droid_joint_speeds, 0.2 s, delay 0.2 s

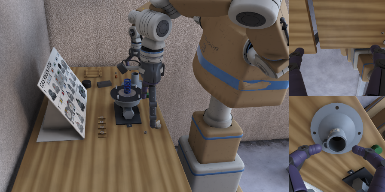R joints 105 66 -126 105 -66 0 -8, 326 -451 95, 0 0 -100, -71 71 0, 55, tips 0 -36 135, 0 36 136. L joints 137 31 -127 99 -75 36 -120, 398 293 321, 0 0 -100, 0 -100 0, 126, tips 0 75 146, 0 -74 147. Torso joints 550. Base. Camera 531 902 714, -17 -85 -49, -98 16 5

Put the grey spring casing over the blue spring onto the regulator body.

[-0.50, -0.04, 0.28, -0.16, 0.14, -0.18, -0.08, 0.56, 0.000, 0.000, 0.000, 0.000, 0.000, 0.000, 0.00, 0.00, 0.00, 0.00, 0.00, 0.00, 0.00, 0.00, 0.000, 0.000, 0.000, 0.000, 0.000, 0.000, -0.001, 0.000, 0.000, 0.00]
